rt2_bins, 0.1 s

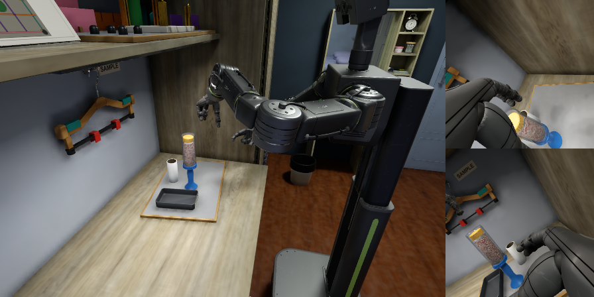R 430 12 198, 41 88 -26, 91 -42 0, 74, tips 13 -5 104, 20 80 106, 5 83 105, -9 34 56, -18 33 50. L 534 124 317, -1 0 -100, -81 59 1, 79, tips 13 7 104, 20 -83 105, 5 -86 105, -9 -33 56, -18 -33 50. Base. Camera 292 941 634, 21 -87 -45, -97 -23 1

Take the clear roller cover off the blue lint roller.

0 140 130 114 128 128 128 82 128 128 128 128 130 128 128 124 128 128 128 128 128 128 128 145 129 124 128 127 130 36 128 120 129 128 130 129 128 128 129 128 127 127 128 127 127 128 128 128
